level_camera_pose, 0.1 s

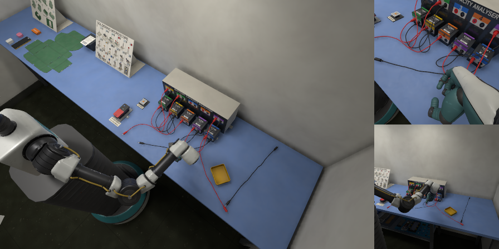R -81 1088 394, -46 87 -16, 29 32 90, 11, tips 17 29 107, 17 65 108, 6 43 74, -10 41 66, -21 39 59. Base. Camera 1207, -2 87 49, 100 3 0
R480772348454587484529532590011t500500500i500500500m500500500r500500500l500500500 B500500500

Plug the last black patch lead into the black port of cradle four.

Rr500500499 B500499501
